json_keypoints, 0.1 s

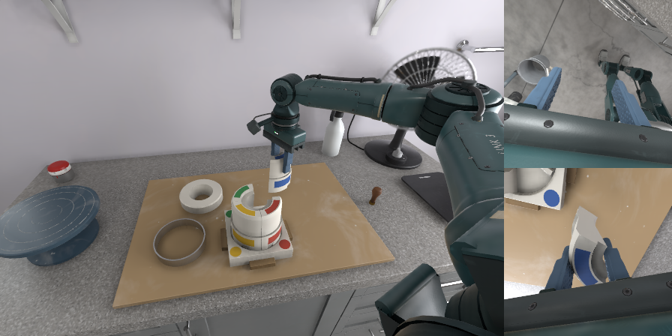R 520 -376 141, 0 0 -100, 99 11 0, 36. L 329 370 281, -1 0 -100, 0 -100 0, 69. Base. Camera 105 -44 518, 70 -40 -59, -50 -87 0
{"right": {"points": [519.9, -375.6, 261.1, 492.6, -379.0, 141.0, 548.2, -373.0, 141.2]}, "left": {"points": [329.9, 370.0, 401.1, 328.7, 325.7, 281.1, 328.8, 414.6, 281.2]}, "base": [0.0, 0.0, 0.000]}

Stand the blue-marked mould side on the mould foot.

{"right": {"points": [506.4, -358.9, 263.1, 498.2, -363.9, 143.0, 516.0, -354.4, 143.1]}, "left": {"points": [329.3, 370.4, 400.6, 328.1, 326.0, 280.6, 328.3, 414.8, 280.6]}, "base": [-0.2, 0.2, 0.000]}
